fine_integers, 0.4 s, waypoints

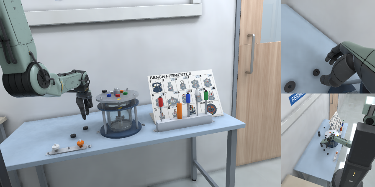R 172 497 94, 0 -1 -100, -1 100 -1, 50, tips 19 22 149, 30 91 150, 8 91 150, -13 49 79. Base. Camera 321 -535 439, 17 95 -24, 98 -20 -8
17181,49718,9427,-107,31376,-123,4981,1926,2168,14861,3030,9055,15035,823,9062,14993,-1327,4879,7938,0,0,0

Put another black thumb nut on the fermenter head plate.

16453,49680,6487,-119,31377,-14,4992,1933,2133,14894,3037,9041,15032,821,9015,14989,-1326,4878,7947,13,0,-3
